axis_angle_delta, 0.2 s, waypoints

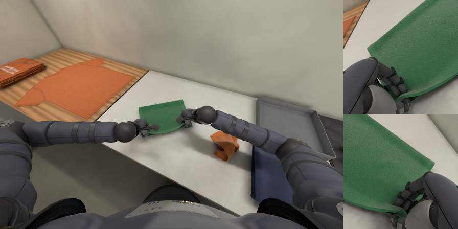R 489 -71 23, -4 10 -99, 96 28 -1, 13, tips 15 35 123, 21 62 125, 4 63 125, -13 60 122, -28 62 109. L 431 135 23, 0 -11 -99, -100 -10 1, 10, tips 16 -37 122, 21 -61 124, 4 -64 124, -13 -60 122, -28 -62 109. Base. Head 0 52. Camera 125 0 567, 62 0 -78, 0 -100 0

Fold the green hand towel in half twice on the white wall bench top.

right position: 0.0 0.0 -0.1; rotation: 0.38 -0.90 -0.21 0.1; gripper: 1.4; thumb: 0.0 -0.2 0.0; index: 0.0 0.0 0.0; middle: 0.0 -0.1 0.1; ring: 0.0 -0.2 0.0; little: 0.0 -0.2 0.0
left position: 0.0 0.0 -0.1; rotation: 0.18 -0.73 0.66 0.1; gripper: 1.5; thumb: -0.1 0.4 0.1; index: 0.0 -0.2 0.1; middle: 0.0 0.0 0.0; ring: 0.0 0.1 0.0; little: 0.1 0.1 0.0
base: 0.0 0.0 0.0
